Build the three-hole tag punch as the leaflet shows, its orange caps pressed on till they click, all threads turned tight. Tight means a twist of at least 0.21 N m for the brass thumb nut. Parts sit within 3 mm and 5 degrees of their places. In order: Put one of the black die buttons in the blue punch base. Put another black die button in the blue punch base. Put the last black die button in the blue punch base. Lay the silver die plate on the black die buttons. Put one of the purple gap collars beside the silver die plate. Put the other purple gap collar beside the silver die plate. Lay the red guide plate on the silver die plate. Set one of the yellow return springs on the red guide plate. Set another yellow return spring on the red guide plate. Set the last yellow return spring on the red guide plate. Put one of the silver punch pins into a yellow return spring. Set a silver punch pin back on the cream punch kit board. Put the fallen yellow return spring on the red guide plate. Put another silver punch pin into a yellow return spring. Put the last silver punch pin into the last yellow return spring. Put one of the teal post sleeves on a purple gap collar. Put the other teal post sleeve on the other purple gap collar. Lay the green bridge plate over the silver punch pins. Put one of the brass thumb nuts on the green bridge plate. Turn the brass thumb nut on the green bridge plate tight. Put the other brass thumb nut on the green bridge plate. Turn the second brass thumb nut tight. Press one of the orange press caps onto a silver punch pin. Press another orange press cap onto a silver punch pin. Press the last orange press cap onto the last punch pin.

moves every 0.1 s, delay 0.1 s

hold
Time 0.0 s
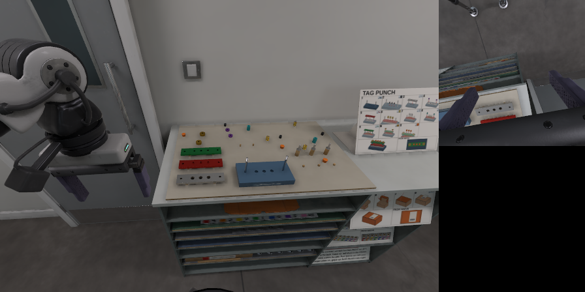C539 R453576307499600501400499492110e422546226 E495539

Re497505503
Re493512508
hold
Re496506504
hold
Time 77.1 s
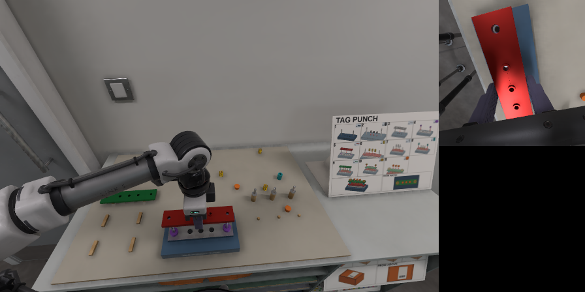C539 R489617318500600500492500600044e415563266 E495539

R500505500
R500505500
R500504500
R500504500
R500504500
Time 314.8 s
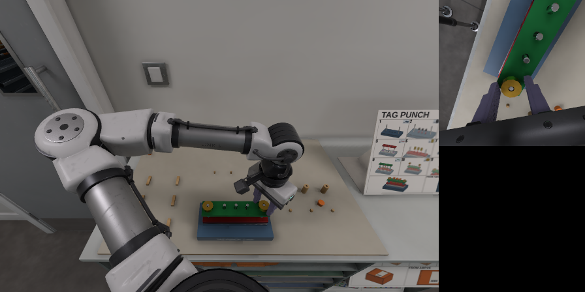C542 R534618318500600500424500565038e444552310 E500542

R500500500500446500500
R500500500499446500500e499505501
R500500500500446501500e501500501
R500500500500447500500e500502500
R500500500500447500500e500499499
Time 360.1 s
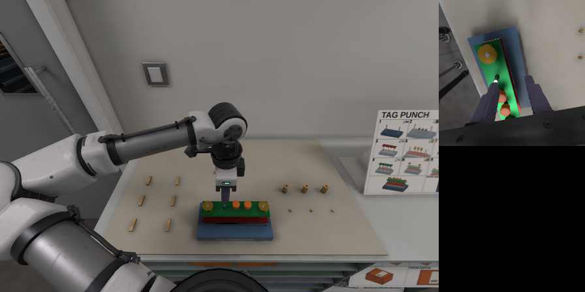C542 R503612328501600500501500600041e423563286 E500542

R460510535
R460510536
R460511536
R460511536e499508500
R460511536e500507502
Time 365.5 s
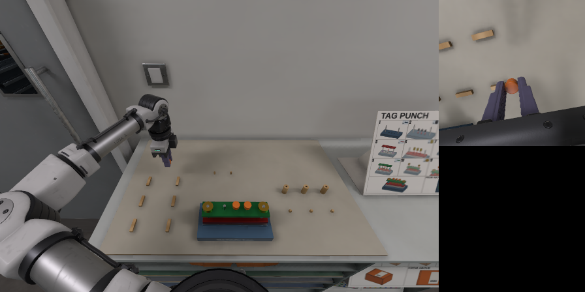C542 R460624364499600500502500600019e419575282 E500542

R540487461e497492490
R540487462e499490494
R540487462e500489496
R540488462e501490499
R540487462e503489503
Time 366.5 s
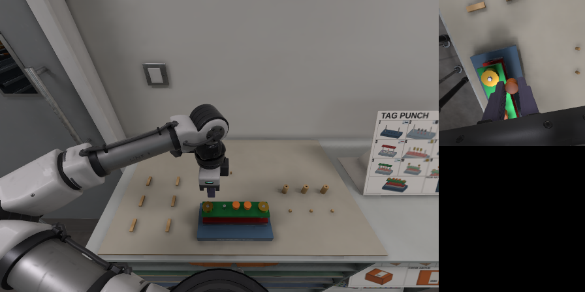C542 R501612324499600501502499600019e421564283 E500542

R516504485
R508505492e503497504
R503505498
R501503500
hold
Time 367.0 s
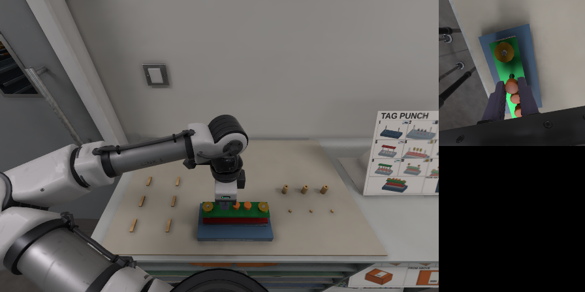C542 R507615318500600500502500600019e423563286 E500542

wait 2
R500501500
R500503500
R500504500
R500504500
R500504500
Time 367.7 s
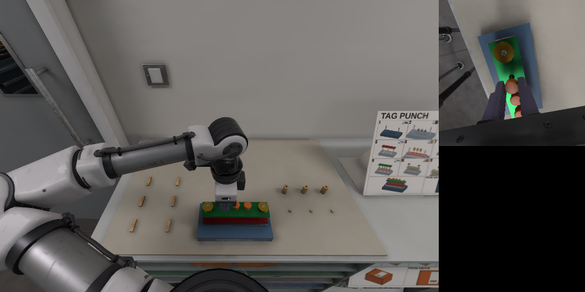C542 R507616318500600500502500600019e422564286 E500542

R500504500
R500505500
R500506500
hold
hold
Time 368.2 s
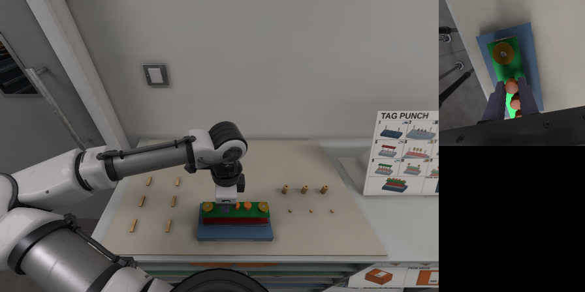C542 R507618318500600500502500600019e422565286 E500542

hold
R500503500
R500505500
R500507500
R500509500
hold
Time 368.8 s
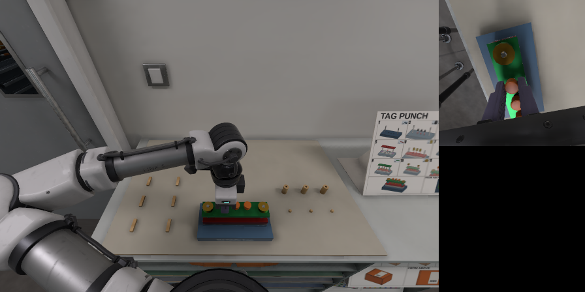C542 R507618318500600500502500600019e422565286 E500542

hold
R500503501
R500499501
R500498500
R500498500
hold
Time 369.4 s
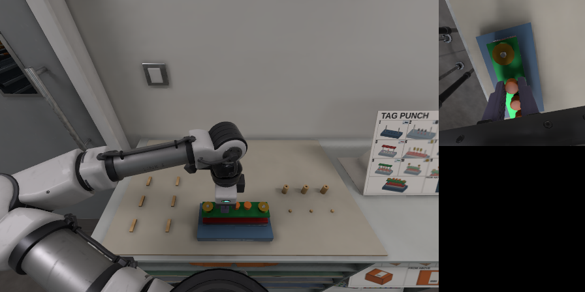C542 R507618318500600500502500600019e422565286 E500542

hold
R500500500
hold
hold
hold
R500500500500500500512
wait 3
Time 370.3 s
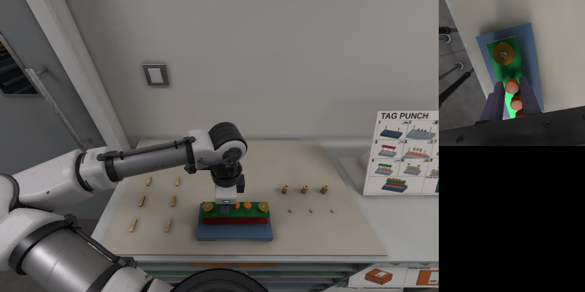C542 R507618318500600500502500600031e422565286 E500542

hold
hold
R500495500500500500528
R500489500
R500482500
R500477499
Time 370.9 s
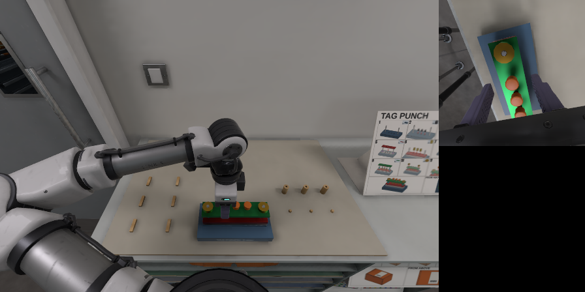C542 R507614318500600500502500600059e422564286 E500542

R500471496
R499468493e503483494
R499467491
R500467489
R500470489
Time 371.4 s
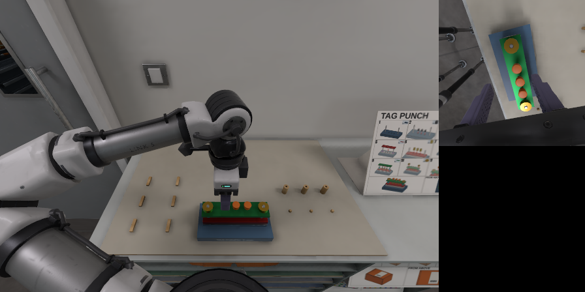C542 R507597314500600500502500600059e423556283 E500542

R500475491
R499482493
R499489495
R500495498
hold
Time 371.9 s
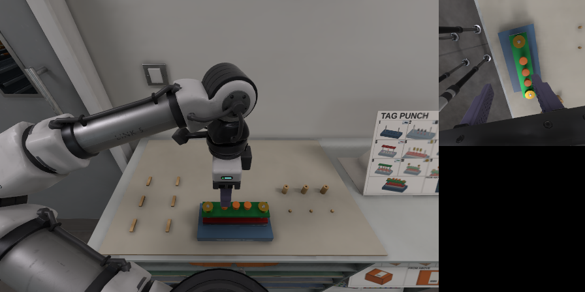C542 R507588310500600500502500600059e424553281 E500542

hold
R500501500500499500500
hold
hold
hold
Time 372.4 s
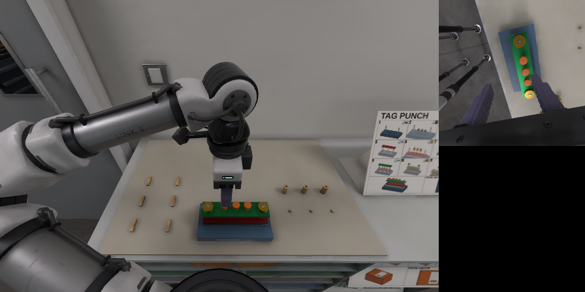C542 R507588310500600500501500600059e424553281 E500542

hold
hold
hold
hold
hold
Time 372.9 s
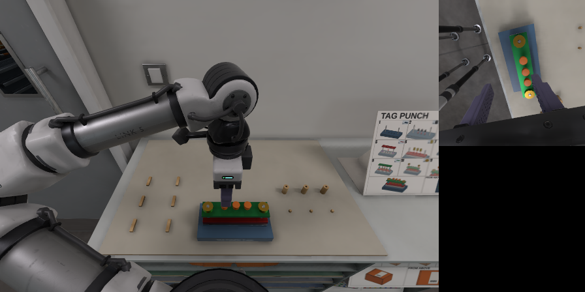C542 R507588310500600500501500600059e424553281 E500542

hold
hold
hold
hold
hold
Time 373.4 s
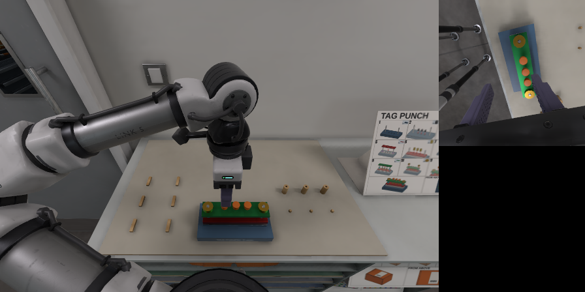C542 R507588310500600500501500600059e424553281 E500542

done
